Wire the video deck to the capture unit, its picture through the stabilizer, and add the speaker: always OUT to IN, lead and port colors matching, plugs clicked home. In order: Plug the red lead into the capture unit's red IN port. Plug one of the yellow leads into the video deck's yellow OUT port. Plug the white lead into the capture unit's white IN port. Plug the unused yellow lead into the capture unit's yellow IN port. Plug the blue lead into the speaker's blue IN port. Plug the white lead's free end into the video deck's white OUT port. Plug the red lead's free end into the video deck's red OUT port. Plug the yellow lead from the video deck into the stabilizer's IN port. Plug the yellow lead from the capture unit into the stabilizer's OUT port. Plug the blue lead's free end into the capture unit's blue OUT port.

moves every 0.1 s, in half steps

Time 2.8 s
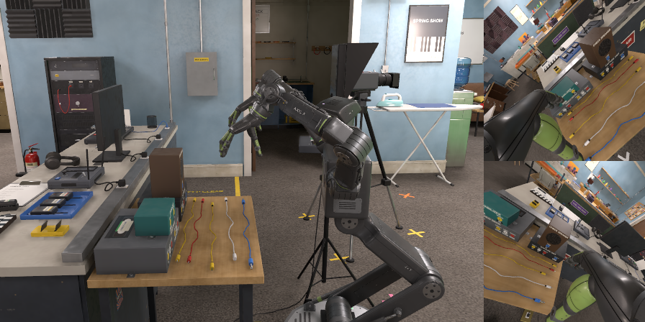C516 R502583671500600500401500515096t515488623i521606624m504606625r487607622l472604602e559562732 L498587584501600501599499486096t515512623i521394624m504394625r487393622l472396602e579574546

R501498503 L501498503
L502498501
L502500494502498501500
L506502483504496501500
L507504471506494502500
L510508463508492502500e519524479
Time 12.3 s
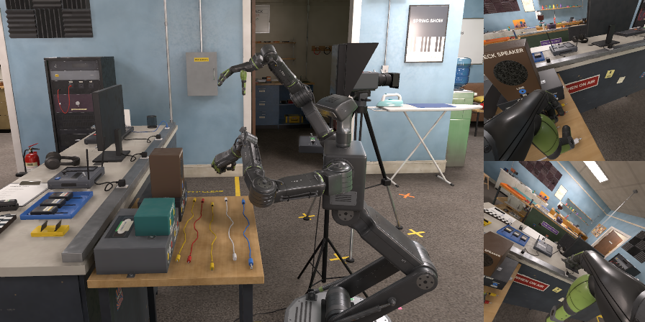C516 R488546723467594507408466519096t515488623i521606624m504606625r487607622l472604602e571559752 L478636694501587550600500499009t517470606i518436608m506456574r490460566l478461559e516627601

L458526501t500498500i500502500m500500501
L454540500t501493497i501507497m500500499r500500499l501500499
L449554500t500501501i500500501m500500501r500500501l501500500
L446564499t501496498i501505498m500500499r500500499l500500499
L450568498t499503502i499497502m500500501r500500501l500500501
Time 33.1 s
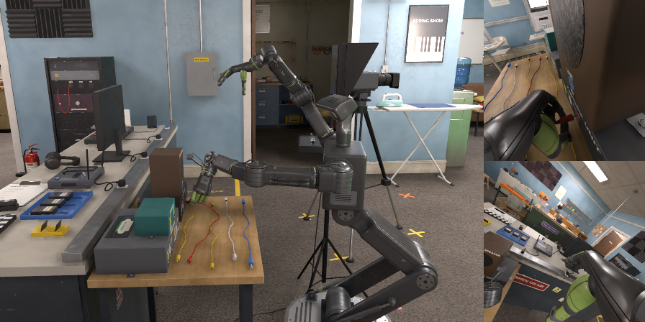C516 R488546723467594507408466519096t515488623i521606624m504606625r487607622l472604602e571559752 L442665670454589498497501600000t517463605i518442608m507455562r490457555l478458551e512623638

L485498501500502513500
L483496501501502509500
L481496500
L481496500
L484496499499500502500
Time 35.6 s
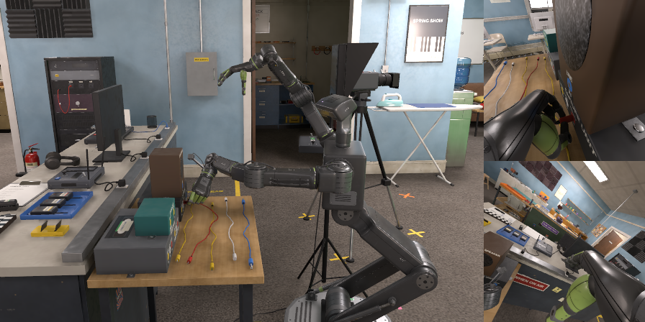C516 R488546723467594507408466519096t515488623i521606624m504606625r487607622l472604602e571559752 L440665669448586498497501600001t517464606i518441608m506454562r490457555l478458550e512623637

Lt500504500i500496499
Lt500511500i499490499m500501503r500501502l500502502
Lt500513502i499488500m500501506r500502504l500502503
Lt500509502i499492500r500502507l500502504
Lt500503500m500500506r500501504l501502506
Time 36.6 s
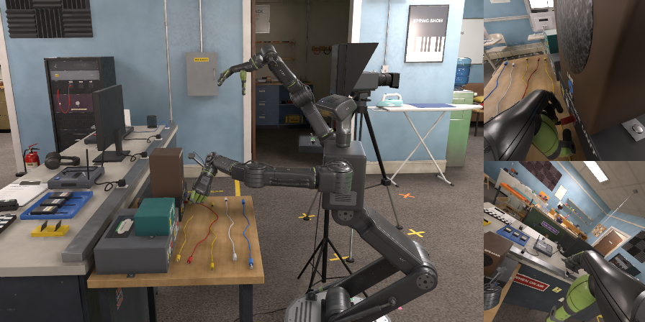C516 R488546723467594507408466519096t515488623i521606624m504606625r487607622l472604602e571559752 L441663669448586498497501600020t517478606i517428608m506456574r490459563l478461558e512622637

L539472504501504498500e500480473
L554472514501508498500r500500502
L565466527499514496500
L562468548498520493500r500501501e502478501
L549474570499522491500e505472529
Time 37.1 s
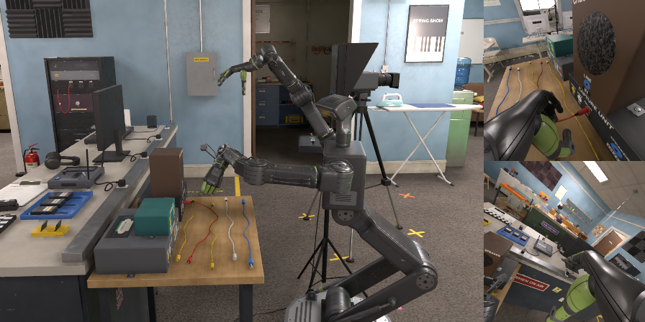C516 R488546723467594507408466519096t515488623i521606624m504606625r487607622l472604602e571559753 L455655676451587503508501600020t517478606i517428608m506456574r490459565l479461560e512617632

L525490584499522491500e508474553
L497506587498524493500e509488568
L472522579498524493500e511502575
L456534564500522494500e511518569
L450538545500520494500e512530554
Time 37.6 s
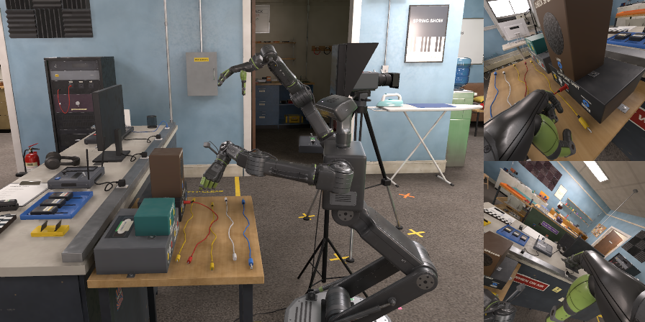C516 R488546724467594507408466519096t515488623i521606624m504606625r487607622l472604602e571560752 L452659697459591511529501596020t517478606i517428608m506456574r490460566l479461560e515615649

L450538524499518496500e508534540
L457534509501514498500
L466528502501508498500
L477520499500504500500
L492512499
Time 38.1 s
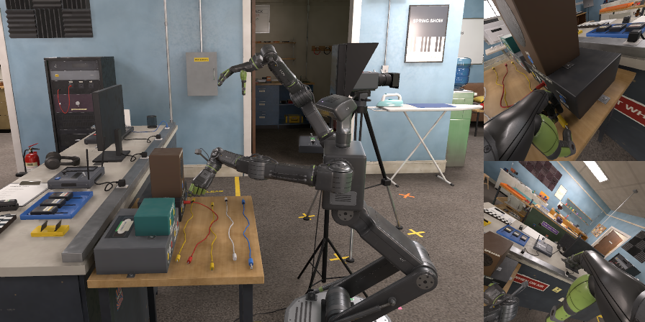C516 R488546723467594507408466519096t515488623i521606624m504606625r487607622l472604602e571559752 L442668702464592515539500592020t517478606i517428608m506456574r490460566l479461560e517622657

L499504497
L501500496500500500500
hold
hold
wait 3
L501498498
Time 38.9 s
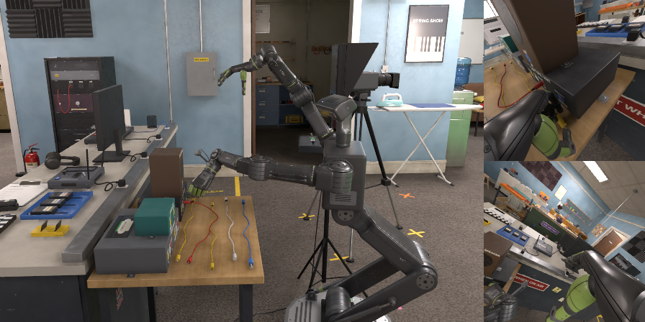C516 R488546723467594507408466519096t515488623i521606624m504606625r487607622l472604602e571559752 L442668702464592515540500592020t517478606i517428608m506456574r490460566l479461560e517622657

hold
hold
L503506499
L502514501
L500518500
L501518498
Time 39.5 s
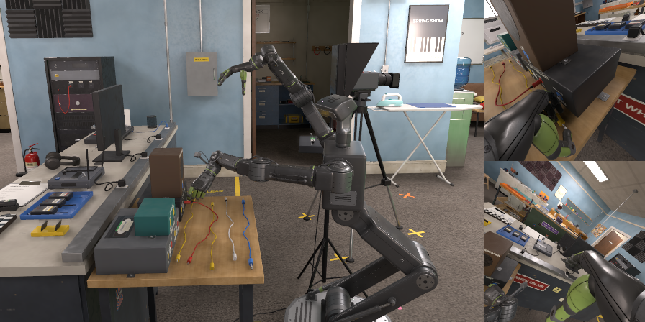C516 R488546723467594507408466519096t515488623i521606624m504606625r487607622l472604602e571559752 L441671702464592515539500592020t517478606i517428608m506456574r490460566l479461560e517624658

L503514499
L503512499
hold
hold
hold
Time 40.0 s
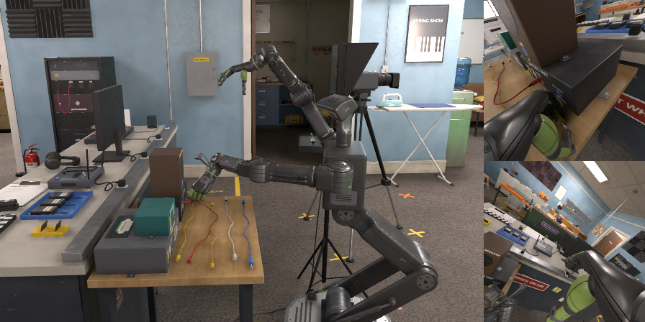C516 R488546723466594507408466519096t515488623i521606624m504606625r487607622l472604602e571559752 L442673701463592515539501592020t517478606i517428608m507457573r490460566l479461560e517625658

Lm499500501
L502506501503504499500m499500502
L508500501503518499500
L513494498502530501500
L517494493502536501500i500501500e480482420
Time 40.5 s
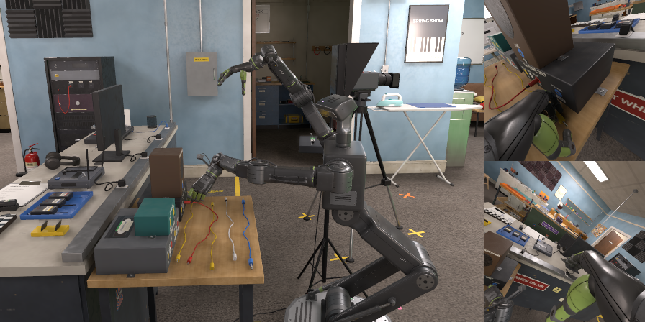C516 R488547724467594507408466519096t515488623i521606624m504606625r487607622l472604602e571559752 L443673702466592519550501587020t517478606i517428608m506457575r490460566l479461560e515625651

L519494494502538501500e485484424
Re499498502 L519494494502538501500m501500500
L515494494502538501500m501500499
L513496494502538501500
L513500494502538501500
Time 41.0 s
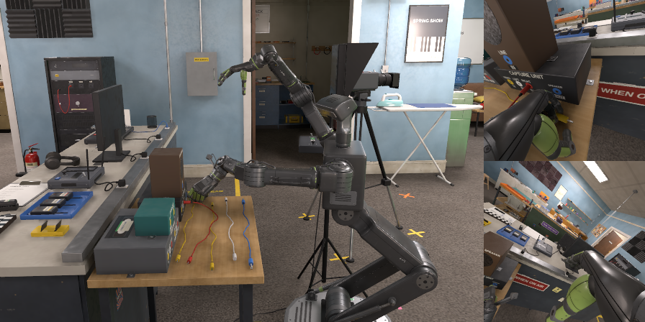C516 R488546723466594507408466519096t515488623i521606624m504606625r487607622l472604602e571559753 L447672700474592531577500564020t517478606i517429608m506457574r490460566l479461560e512622632

L511498493501536503500
L511498493503536503500
L511498493504538501500
L509498490504538501500
L507498492504536501500
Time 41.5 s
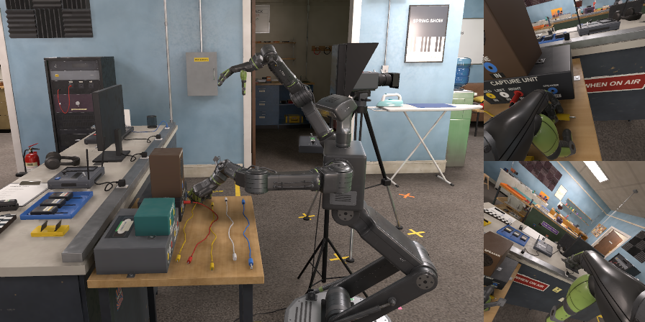C516 R488546723467594507408466519096t515488623i521606624m504606625r487607622l472604602e571559752 L450672699484590540593500536020t517478606i517429608m507457574r490460566l479461560e512623617

L506498494504536501500
L504496493504538501500
L505498491504538499500
L503498490506536500500e505504470
L502498492506536500500e506504477
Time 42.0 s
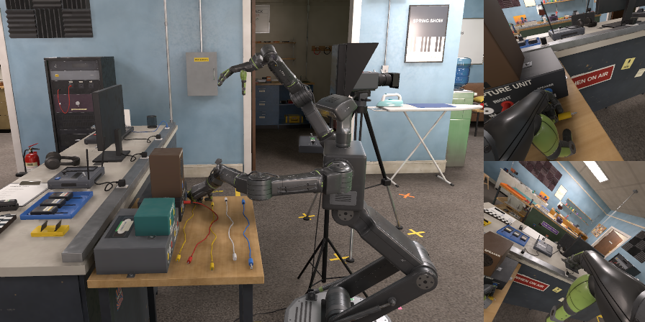C516 R488546723467594507408466519096t515488623i521606624m504606625r487607622l472604602e571559753 L452672697501588547600500499020t517478606i517429608m507457574r490460566l479461560e515625607

L501500492504538499500e506510481
L500502494504536499500e503516490
L499502497504522501500
L501504498
L504504501
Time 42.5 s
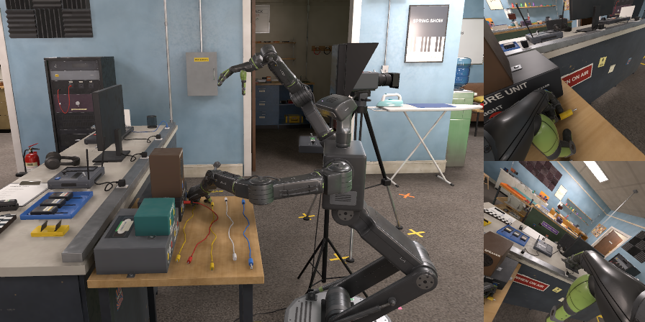C516 R488546723467594507408466519096t515488623i521606624m504606625r487607622l472604602e571559753 L451673696513586549597500475020t517477606i517429608m507457574r490460566l479461560e515627604

L504502501
hold
hold
Lt500496500i500505500
hold
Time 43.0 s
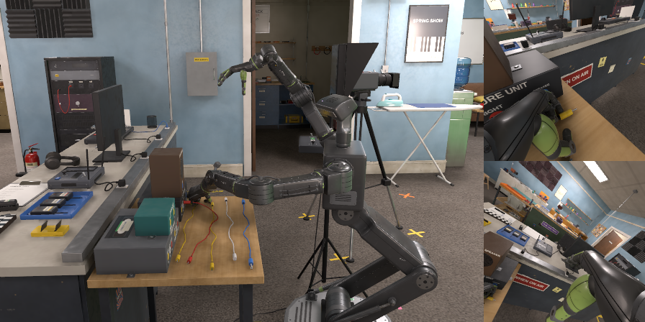C516 R488546723467594507408466519096t515488623i521606624m504606625r487607622l472604602e571559753 L452673696512586549597500475019t517477606i517429608m507457574r490460566l479461560e515628604

Li500505500
Lt500497500i501505500
Li501505500
Lt500498500i501505500
Lt500497500i500505500
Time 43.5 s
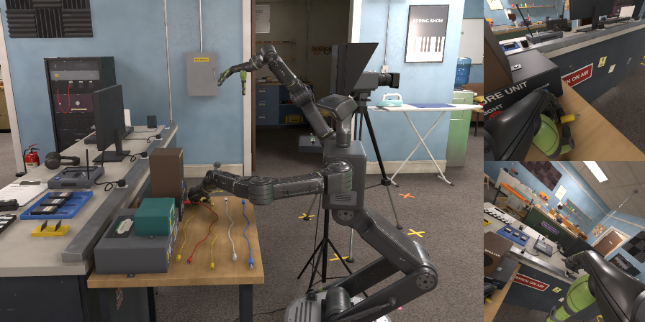C516 R488546723467594507408466519096t515488623i521606624m504606625r487607622l472604602e571559753 L452673696512586549597500475010t518472606i518438608m507457574r490460566l479461560e515628604

Lt500496500i500505500
L502500501i500505500
Lt500496500i501505500
Lt500499501i500501500
Lt501489495i502510494m500500499r500500499l500500499
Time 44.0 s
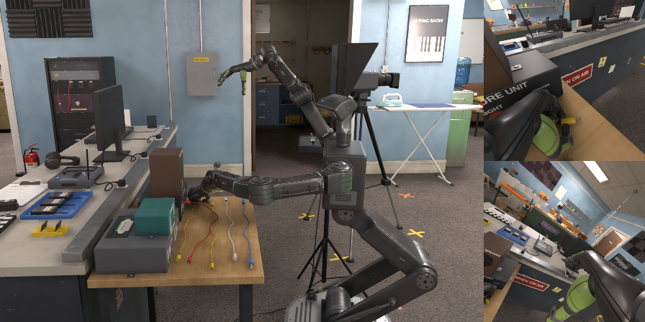C516 R488546723467594507408466519096t515488623i521606624m504606625r487607622l472604602e571559753 L452673696512586549597500475003t518468606i519443608m507457574r490460566l479461560e515628604

Lt502478488i504520486m500500497r500500497l500500497
Lt503475484i506523483m500500497
Lt502478486i504520486m500500497r500500497l501500497
Lt502476484i505522483m500500497r500500497
L502496501t503474482i506524481m500500497l501499498
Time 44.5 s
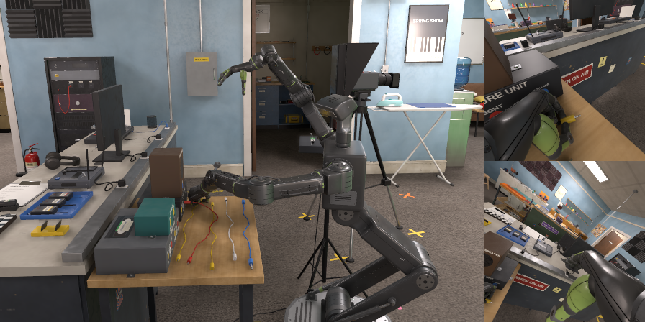C516 R488546723467594507408466519096t515488623i521606624m504606625r487607622l472604602e571559753 L452674696512587549597500475000t519466606i519445607m507457570r491460561l479461556e515628604

L502490501t503473480i506525479m500500497r499500497l500500498
L508478501t503474482i506524481m500500497l500500498
L521468500500498500500t502478485i505521484m500500497r500499497l500500498
L535458495500490500500t501482489i504518488m500500497r500499497l500499498
L546446488500480500500t501487492i503514491m500500497l500499498e512462470
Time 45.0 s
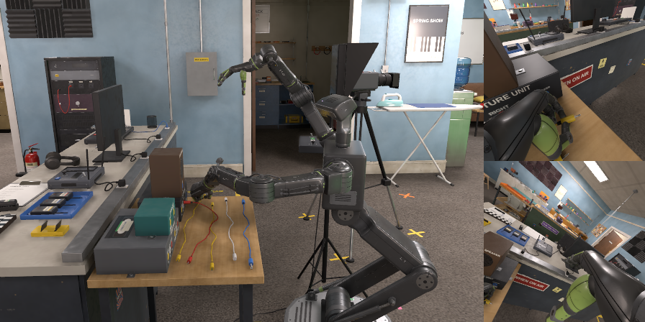C516 R488546723467594507408466519096t515488623i521606624m504606625r487607622l472604602e571559753 L455668695511587549598500478000t519465606i519444608m507457565r490460557l479460552e516624601

L554438477500470500500t501486492r500499498l500499498e515456467
L555436467500466500500t501483489i504517488m500499499r500498499e521456461
L550440455499464497500t502480487i505519486m500498499l500499499e524462459
L546446443499464497500t502478485i505521484r499498500l500499500
L540450435499464497500t503475482i506523481
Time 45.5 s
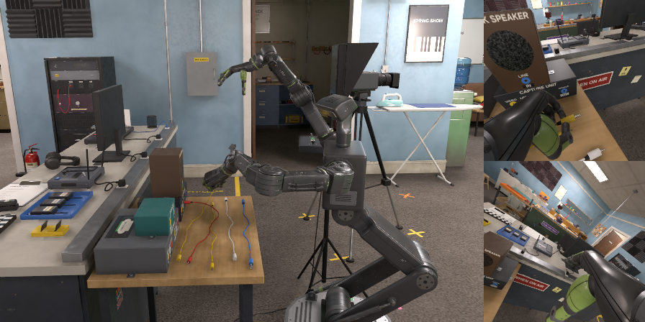C516 R488546723467594507408466519096t515488623i521606624m504606625r487607622l472604602e571559752 L468652684495587550600500509001t519466606i519445608m507455562r490457555l478458550e522614590

L536456428499464497500t503473480i506525479
L531464424499464497500
L527470418499464497500
L522476414499464497500i506525478e534490461
L518482413499464497500e536490461
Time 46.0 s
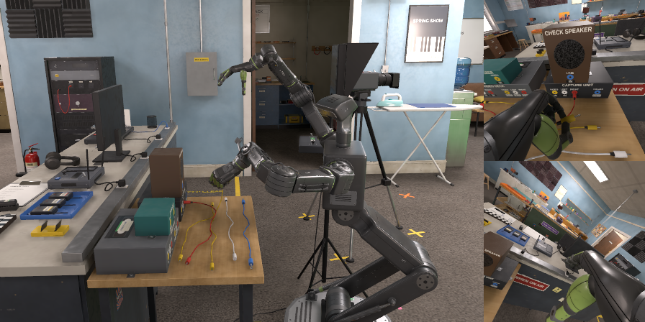C516 R488546723467594507408466519096t515488623i521606624m504606625r487607622l472604602e571559752 L475643662480587545591499542001t519465606i519444608m507455562r490457556l478458551e531610579

L514486412499464497500
L508490412499464497500
L503494413498464499500
L501500412498464499500t503475482i506524480
L497504413498464499500t502478484i505523482
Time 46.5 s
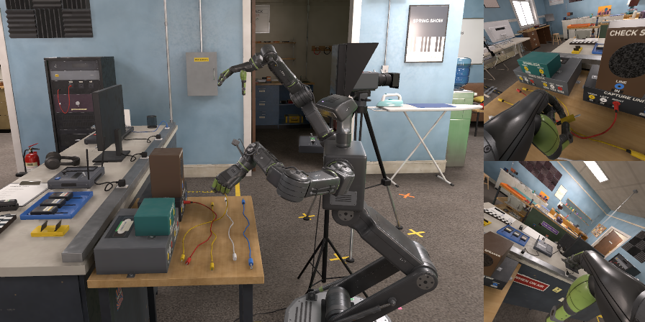C516 R488546723467594507408466519096t515488623i521606624m504606625r487607622l472604602e571559752 L475641637467587535571499570001t519465606i519444608m507455562r490457556l478458551e540611569

L494508416498464499500t501481488i504519486m500500499r500499499l500500499e526506477
L490514415499464497500t501485491i504516490e523506482
L485518415499464497500t501488493i503513492e517510487
L480522420498464499500i503513491m500500501e512512489
L475528422498464499500t500487492r500501500l501500501
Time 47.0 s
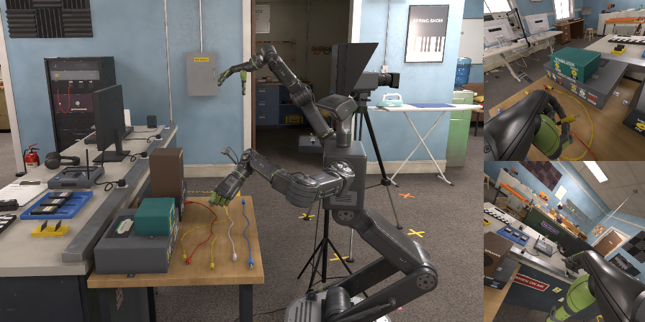C516 R488546723467594507408466519096t515488623i521606624m504606625r487607622l472604602e571559752 L471646614458588522544498590001t519466606i519445608m507455561r490456555l477458550e546614564

L469534427498464499500
L465540434498464499500
L460544443498464499500i503513492
L454546455498466499500t501486492i503515491
L452544467497468501500t501483490i504517489
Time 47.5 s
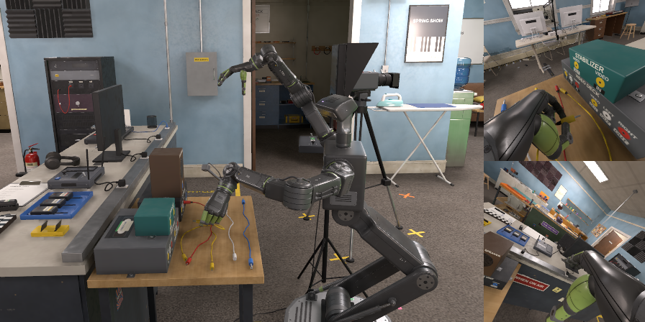C516 R488546723467594507408466519096t515488623i521606624m504606625r487607622l472604602e571559752 L460658596455589506511499599001t518466606i519444608m507455562r490457555l478458551e541618567

L454538479497474501500t502480487i505519486r500500501e459504535
L461528490500482500500t502478485i505521484e467500531
L468516496t503475483i506523481
L479508500
L491500501t502479487i505520485m500500499r500499498l500500499
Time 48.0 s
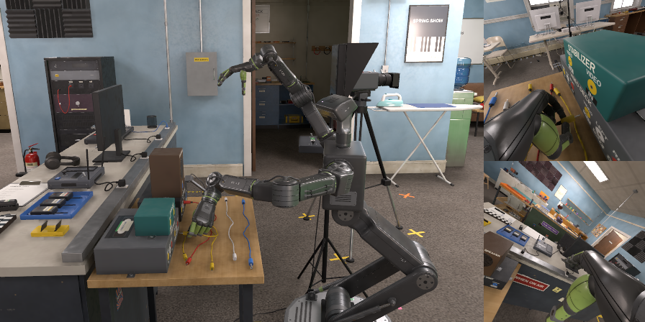C516 R488546723467594507408466519096t515488623i521606624m504606625r487607622l472604602e571559752 L449666592454589499497499600001t519465606i519444608m507455562r490457556l478458551e533619574

Lt501484490i504517489m500499498
L501496503t500488493i503513492m500500499
hold
Lm500501501r500500501
hold
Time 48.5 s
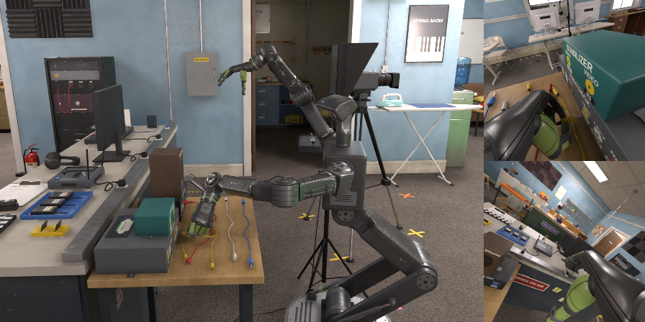C516 R488546723467594507408466519096t515488623i521606624m504606625r487607622l472604602e571559752 L449666592454589499497500600001t518466606i519444608m507455561r490456555l478458550e533619575

hold
hold
L503496503
hold
L501496503
L501496503
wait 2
L498496499
L494494498499498497500
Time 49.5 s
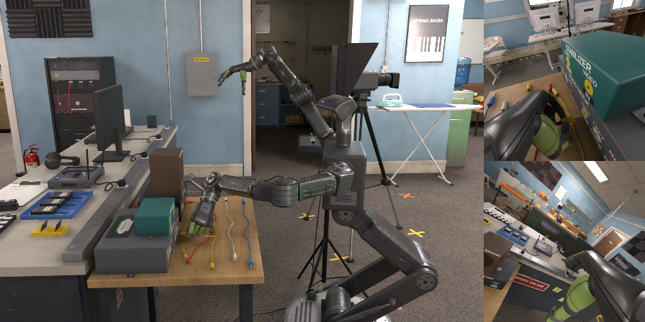C516 R488546723467594507408466519096t515488623i521606624m504606625r487607622l472604602e571559752 L448665592454589499497500600001t518466606i519444608m507455562r490456555l478458550e533619575

L492494499499498496500
L492496499499498496500
L492496499
L491496501
L493496502
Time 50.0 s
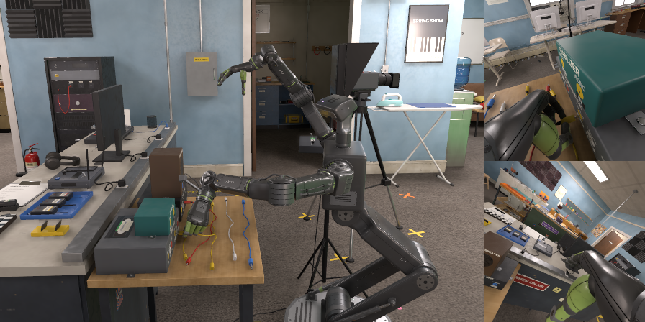C516 R488546723467594507408466519096t515488623i521606624m504606625r487607622l472604602e571559752 L445665592457590498496500600001t518466606i519444608m507455562r490456555l478458550e530618578

L496496501
L497496503
Lt501486492i503515491m500500501r500501500l501500501
L499496504t502483490i504517488
Lt502480488i504519486
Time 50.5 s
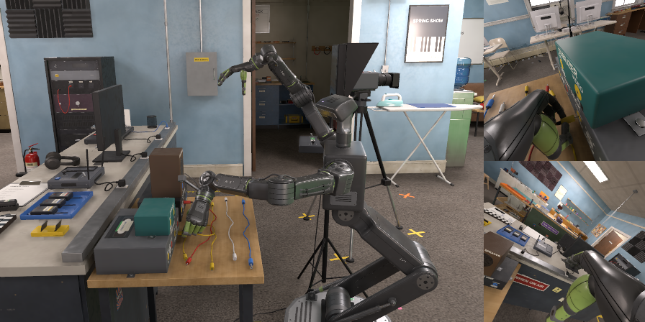C516 R488546723467594507408466519096t515488623i521606624m504606625r487607622l472604602e571559752 L445665592457590498496500600001t518466606i519444608m507455562r490457556l478458551e530618578

Lt503478485i505522483
L499496502t503475483i506524481
Lt504473480i507525478
hold
L497496501
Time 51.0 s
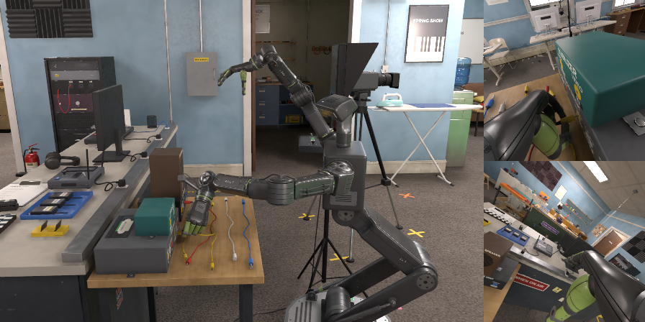C516 R488546723467594507408466519096t515488623i521606624m504606625r487607622l472604602e571559752 L445665592457590498496500600001t518465606i519444608m507455563r490457556l478458551e530618578

L492496504499500508500
L488496505501500517500
L486496504499500516500
L484492505
L481492506501502504500
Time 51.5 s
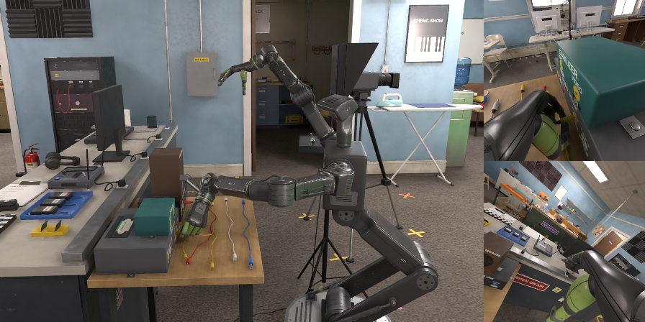C516 R488546723466594507408466519096t515488623i521606624m504606625r487607622l472604602e571559752 L442665592449586497495500600000t517464606i518443608m507455563r490457556l478458551e530619578

L480494504
L484494503
hold
hold
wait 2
L495494503
